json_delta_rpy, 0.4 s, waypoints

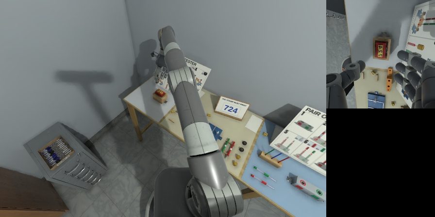R 783 144 205, -13 11 -98, 75 -63 -17, 69, tips 0 -47 176, 30 45 178, 0 45 178, -30 45 178. Base. Camera 15 155 846, 61 -2 -79, -3 -100 0

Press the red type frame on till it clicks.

{"arm": {"position": {"x": -0.2, "y": 0.0, "z": 7.3}, "rotation": {"roll": 0.0, "pitch": 0.3, "yaw": 0.0}, "grip": 0.46, "thumb": {"thumb_x": 0.0, "thumb_y": -0.6, "thumb_z": 0.0}, "index": {"index_x": 0.0, "index_y": 0.2, "index_z": 0.0}, "middle": {"middle_x": 0.0, "middle_y": 0.8, "middle_z": -0.1}, "ring": {"ring_x": 0.0, "ring_y": 0.5, "ring_z": 0.0}}, "base": {"forward": 0.2, "left": 0.0, "turn_left": 0.0}}
